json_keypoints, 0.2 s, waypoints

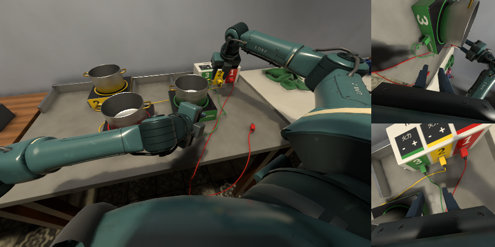R 553 -508 117, 35 -12 -93, -44 -89 -5, 45. L 344 -248 129, 36 -77 -52, 24 -47 85, 26. Base. Head -31 46. Camera 98 -42 441, 59 -36 -72, -52 -85 0
{"right": {"points": [511.0, -493.3, 228.1, 567.4, -479.3, 118.2, 538.6, -537.3, 115.1]}, "left": {"points": [301.4, -155.3, 191.6, 349.9, -258.7, 148.4, 339.0, -237.3, 109.4]}, "base": [0.0, 0.0, 0.000], "head": [-0.549, 0.801]}

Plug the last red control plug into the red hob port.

{"right": {"points": [462.9, -494.2, 224.2, 510.4, -477.6, 110.5, 475.9, -532.4, 106.6]}, "left": {"points": [301.3, -155.3, 191.7, 349.9, -258.7, 148.5, 339.0, -237.3, 109.4]}, "head": [-0.546, 0.801]}
